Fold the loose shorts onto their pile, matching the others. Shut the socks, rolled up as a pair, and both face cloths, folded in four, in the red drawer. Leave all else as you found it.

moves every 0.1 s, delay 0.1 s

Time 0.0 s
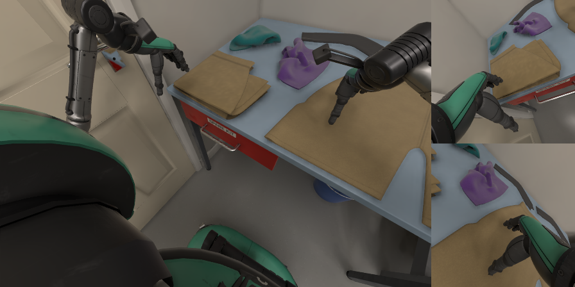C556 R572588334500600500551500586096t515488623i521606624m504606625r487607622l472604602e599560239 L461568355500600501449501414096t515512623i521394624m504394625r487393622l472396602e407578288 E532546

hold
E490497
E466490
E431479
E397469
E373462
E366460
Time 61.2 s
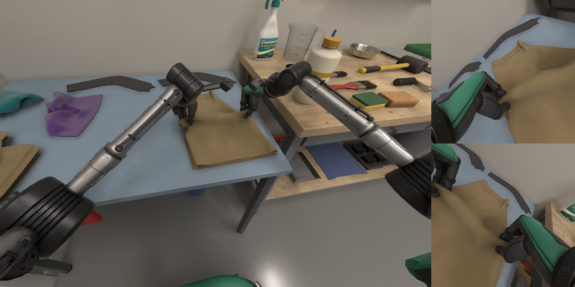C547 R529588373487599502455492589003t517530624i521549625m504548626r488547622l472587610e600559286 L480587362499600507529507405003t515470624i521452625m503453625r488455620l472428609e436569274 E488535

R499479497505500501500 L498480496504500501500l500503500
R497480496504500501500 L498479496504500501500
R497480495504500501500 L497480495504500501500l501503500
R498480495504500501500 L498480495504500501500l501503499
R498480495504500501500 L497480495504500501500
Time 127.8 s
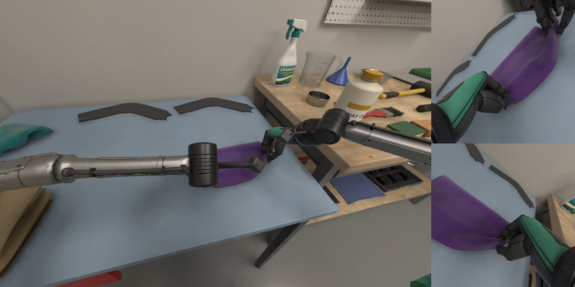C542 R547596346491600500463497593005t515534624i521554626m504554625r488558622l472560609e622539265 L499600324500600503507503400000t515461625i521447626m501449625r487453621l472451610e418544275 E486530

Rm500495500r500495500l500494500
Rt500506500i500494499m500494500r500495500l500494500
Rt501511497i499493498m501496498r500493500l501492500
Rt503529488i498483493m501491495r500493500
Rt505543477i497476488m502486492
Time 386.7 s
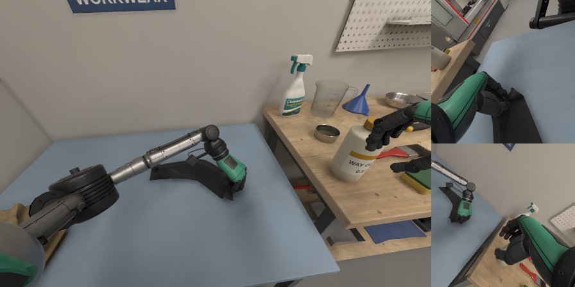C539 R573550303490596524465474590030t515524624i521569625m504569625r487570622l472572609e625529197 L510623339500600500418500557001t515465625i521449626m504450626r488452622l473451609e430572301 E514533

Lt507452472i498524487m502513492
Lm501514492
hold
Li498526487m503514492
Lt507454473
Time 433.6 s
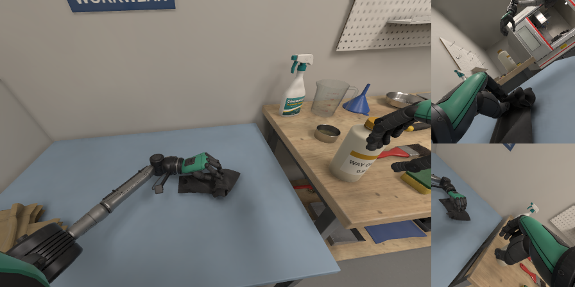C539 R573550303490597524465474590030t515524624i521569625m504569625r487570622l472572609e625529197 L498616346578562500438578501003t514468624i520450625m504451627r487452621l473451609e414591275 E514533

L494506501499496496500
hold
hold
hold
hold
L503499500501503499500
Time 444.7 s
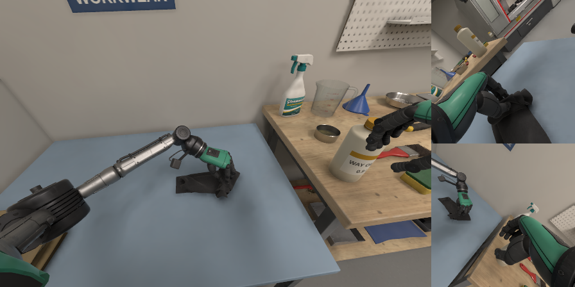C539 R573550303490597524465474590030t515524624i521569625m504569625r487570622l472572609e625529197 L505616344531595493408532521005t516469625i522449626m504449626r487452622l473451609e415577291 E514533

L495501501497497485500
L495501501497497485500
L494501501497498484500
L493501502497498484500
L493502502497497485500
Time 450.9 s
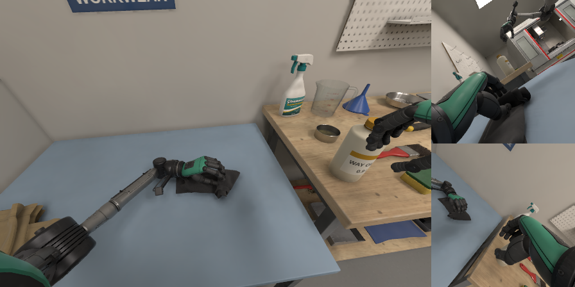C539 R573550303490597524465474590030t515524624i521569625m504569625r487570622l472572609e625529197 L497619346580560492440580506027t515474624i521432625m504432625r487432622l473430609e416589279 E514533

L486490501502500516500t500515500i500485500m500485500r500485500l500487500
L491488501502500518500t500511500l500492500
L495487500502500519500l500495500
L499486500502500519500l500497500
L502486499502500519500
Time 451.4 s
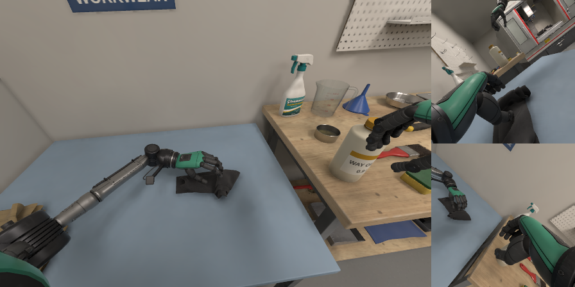C539 R573550303490597524465474590030t515524624i521569625m504569625r487570622l472572609e625529197 L492615346559581495420559507060t515490624i521416625m504416625r487416622l473415610e406580281 E514533

L505486499502500519500e492477514
L505487499502500520500
L505488500502500520500
L506490499502500519500
L507491500502500519500
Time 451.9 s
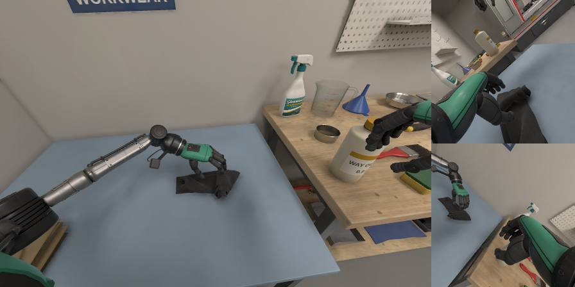C539 R573551303490597524465474590030t515524624i521569625m504569625r487570622l472572609e625529197 L493610346529596497405529509061t515491624i521416625m504416625r487415622l473413610e405571289 E514533

L507493499502500519500
L507494499502500519500
L507495499502500519500
L509495499503501520500
L509495499503501520500
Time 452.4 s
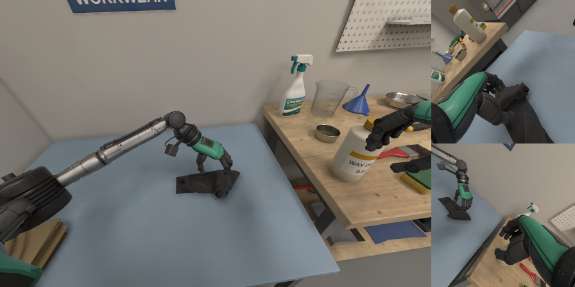C539 R573550303490597524465474590030t515524624i521569625m504569625r487570622l472572609e625529197 L495607346496600500400496509061t515491624i521416625m504416625r487415622l473413610e412565297 E514533

L510496499502500519500
L510498499502500519500
L511499499502500519500
L510499499502500518500
L506499500502500512500
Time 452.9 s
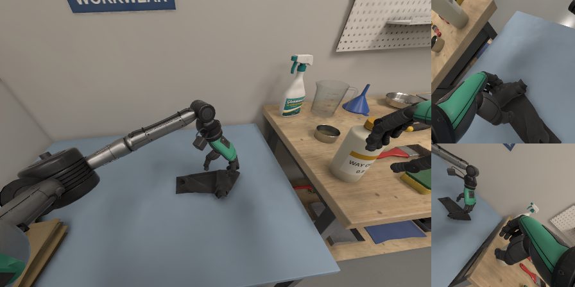C539 R573550303490597524465474590030t515524624i521569625m504569625r487570622l472572609e625529197 L499605345463593503407463508061t515491624i521416625m504416625r487415622l473413610e426561305 E514533

L502499500
hold
hold
hold
L503506501500499501500t500498500i500501500r500503500l500504500
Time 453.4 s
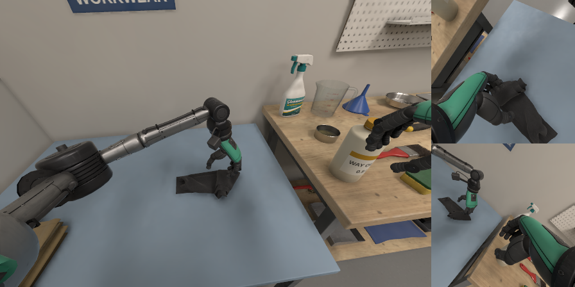C539 R573550303490597524465474590030t515524624i521569625m504569625r487570622l472572609e625529197 L500605345457590505410456508061t515491624i521416625m504416625r487415622l473413610e429560306 E514533

L506513503500498502500t500493500i500503500m500501500
L507518503500498502500t500497500i500502500m500502500r500502500l500501500
L505518503500498502500t500497500m500501500r500501500l500500499
L503517502t500494500i500504500m500503500
L502517501500499501500t500499500i500501500m500501500l500501500e503503500
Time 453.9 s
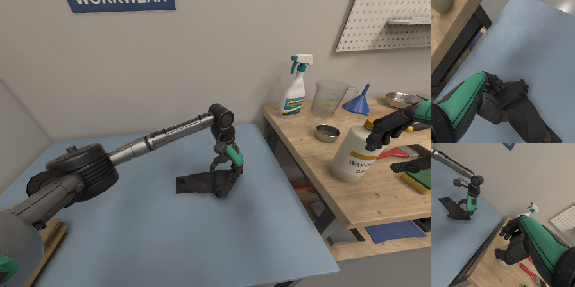C539 R573550303490597524465474590030t515524624i521569625m504569625r487570622l472572609e625529197 L502612347454588503412453505055t515486624i521418625m504417625r487418622l473416609e433562306 E514533

L501518500t500502500i500501500m500502500
L500517500
L500511499
Lt500501500
hold
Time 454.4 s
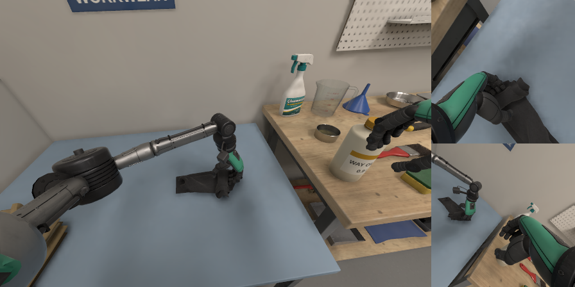C539 R573550303490596524465474590030t515524624i521569625m504569625r487570622l472572609e625529197 L502619347453588503412453505052t515487624i521421625m504420625r487419622l473417609e433564306 E514533

L499502500i500498500r500500499
hold
L498503500t500495500i500505500m500504500r500505500l500504500
L497504500
L497504500t500495500i500505500m500504500r500505500
L498504501t500496500i500504500m500504501r500505500l499504500
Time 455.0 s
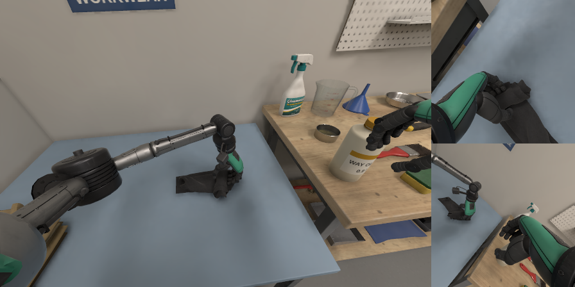C539 R573550303490596524465474590030t515524624i521569625m504569625r487570622l472572609e625529197 L502619347454589503412453505042t515483624i521427625m504425624r487424622l473420609e433564306 E514533

Lt500496500i500504500m500503501r500505500
L499503500t500496500i500503500m500503501r500505500l500504500
L498503500t500496500i500503501m500504501r500505500l500504500
L498504500t500496500i500503501m500504501r500505500l500504500
Lt500496500i500503501m500504501r500505500l500504500
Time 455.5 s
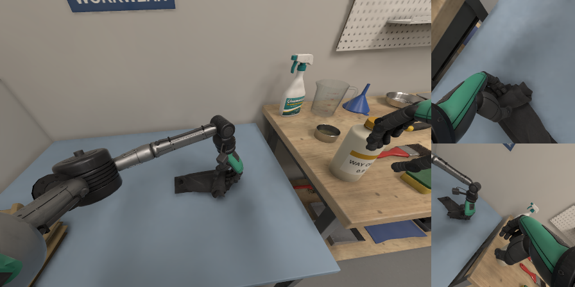C539 R573550303490596524465474590030t515524624i521569625m504569625r487570622l472572609e625529197 L502620347453588503412453505029t515477624i521434625m504433625r487432621l472426609e433564306 E514533

L499503500t500496500i500505500m500504500r500505500l500505500
L499503500t499496500i500505500m500504500r500505500l500505500
L499504500t499496500i500505500m500504500r500504500l500505500
Lt500495500i500504500m500503501r500504500l500505500
L498503499t500495500i500504500m500503501r500504500l500506500
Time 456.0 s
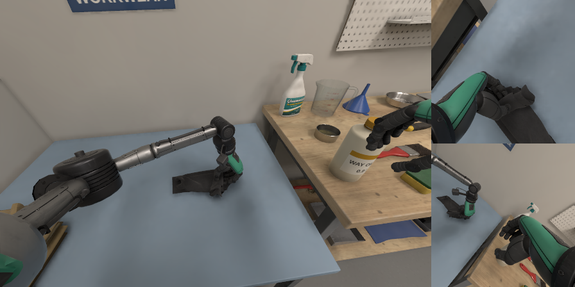C539 R573550303490596524465474590030t515524624i521569625m504569625r487570622l472572609e625529197 L502621347453588503412453505016t515472624i521442625m504441624r487439621l472433609e433565305 E514533

L498503499t500495500i500504500m500503501r500504500l500506500
L498503500499499500500t500495500m500504501r500504500l500506500
L499503500t500494500i500504501m500504501r500504500l500506500
L499503500t500493499i500504500m500504500r500504500l500506500
L499504500t500496499i500506499m500505500r500504500l500506500
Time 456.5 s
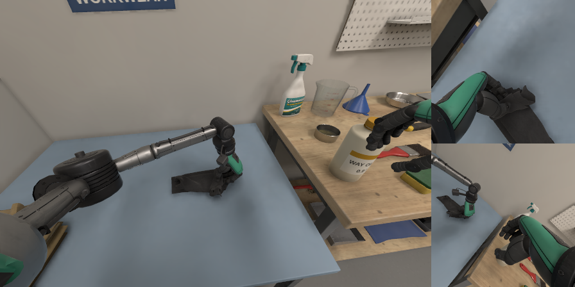C539 R573550303490596524465474590030t515524624i521569625m504569625r487570622l472572609e625529197 L502622347454589502412453504008t515470626i521448626m504447626r487445621l472443610e433565305 E514533

Li500506499m500506500r500504500l500506500
Lr500504500l500506500
Lt500491498i500502499m500500499r500505500l500505500
Lt500484497i500503499m500501499
Lt501479495i499505498m500502498
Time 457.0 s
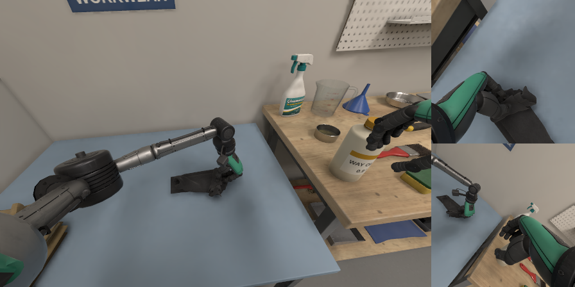C539 R573550303490596524465474590030t515524624i521569625m504569625r487570622l472572609e625529197 L502622347453588502412453504006t515472626i521452625m504450625r487452621l472451610e434565305 E514533

hold
Lt501480494i499507497m501504498
hold
L499502500
L499499499500500495500
L499496499499500489500t501481495
L498494500499500485500
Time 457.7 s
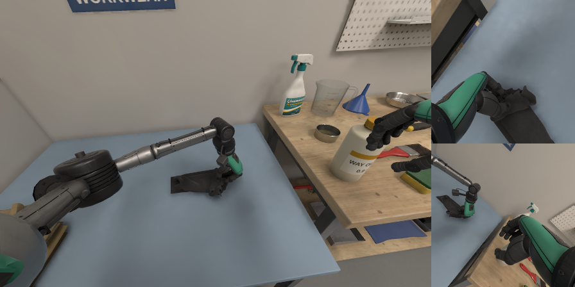C539 R573550303490596524465474590030t515524624i521569625m504569625r487570622l472572609e625529197 L502622347457590502410457504005t515469626i521449626m505449625r487452621l472451610e430566304 E514533

L498492500499500484500
L497492500499500483500m500505498
L497493500499500483500
L497494500499499484500
L497494500499499484500
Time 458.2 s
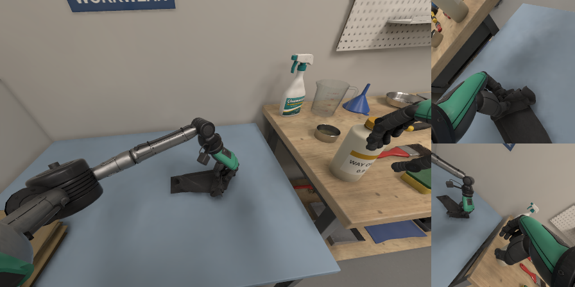C539 R573550303490596524465474590030t515524624i521569625m504569625r487570622l472572609e625529197 L502618347483599501402483505005t516468626i521448626m504448626r487452621l472451610e420569299 E514533

L496495500499499484500
L496495500499499484500
L496496500499499484500
L496497500499499483500e485505487
L495498500499499484500
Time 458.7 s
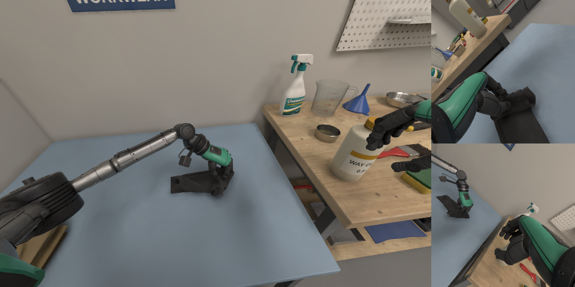C539 R573550303490596524465474590030t515524624i521569625m504569625r487570622l472572609e625529197 L501616347511599500401511503005t516467625i521448626m504448627r487452621l472451610e411572293 E514533

L495499500499499484500
L494500500499499484500
L494501500499499484500
L493501500500499484500
L492502500500499484500
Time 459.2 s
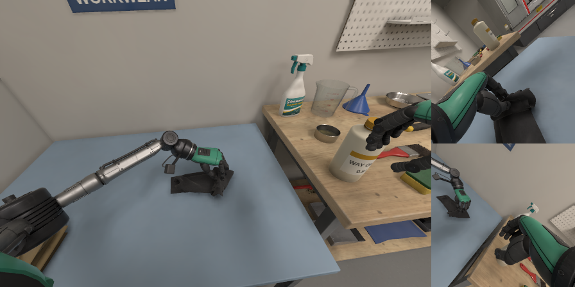C539 R573550303490597524465474590030t515524624i521569625m504569625r487570622l472572609e625529197 L500616347537593499407537502005t515467625i521448626m504448627r487452621l472451610e407577285 E514533

L492501501499499483500
L492501501499499484500
L492502500500499484500
L491502500500499484500
L491504500500498484500
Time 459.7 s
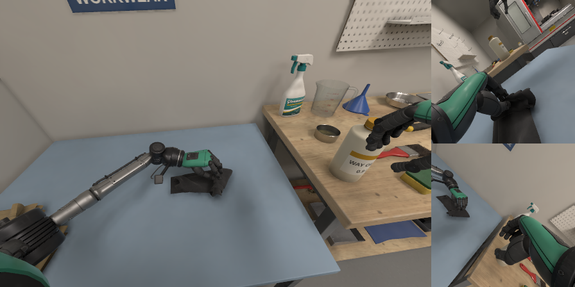C539 R573550303490597524465474590030t515524624i521569625m504569625r487570622l472572609e625529197 L496616347562579500421562500005t515467625i521448626m504448627r487452621l472451610e407584278 E514533

L491506500500498484500
L491509500500499484500
L492509500500499484500
L495507500500499489500
hold
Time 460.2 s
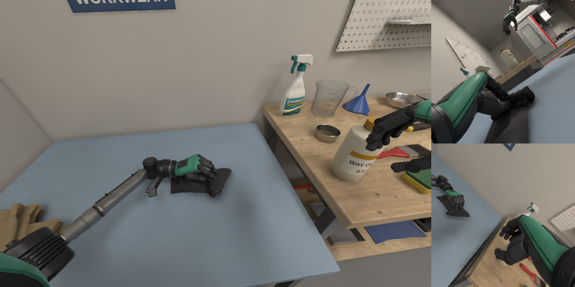C539 R573550303490597524465474590030t515524624i521569625m504569625r487570622l472572609e625529197 L493618347581559502441581499004t515467625i521448626m504448627r487452621l472451610e413591273 E514533

L500500500500500499500
hold
hold
L507499501e500498503
L514499501500500501500
L518499500500500502500
